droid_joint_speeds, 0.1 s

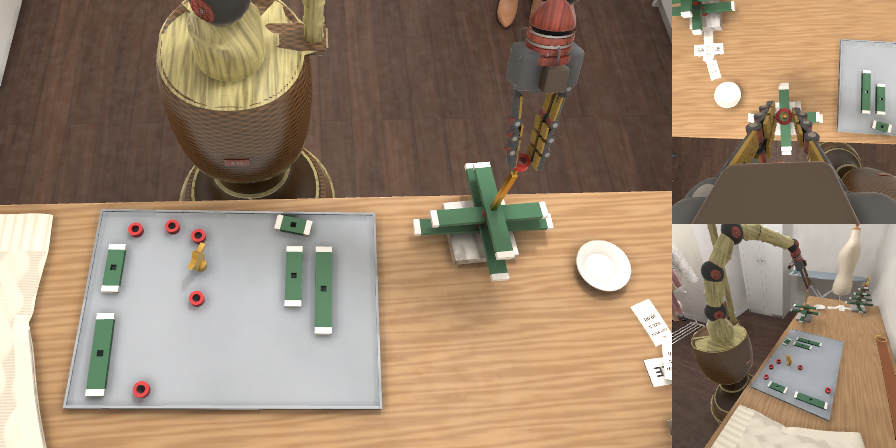R joints -59 11 18 78 -25 60 65, 462 525 297, 45 3 -89, 8 -100 0, 27. Torso joints 148. Base. Camera 955 174 1080, -43 5 -90, 3 100 4

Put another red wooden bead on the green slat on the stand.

[0.00, 0.00, 0.04, 0.04, -0.02, -0.08, 0.04, 1.00, 0.000, 0.000, 0.000, 0.00]
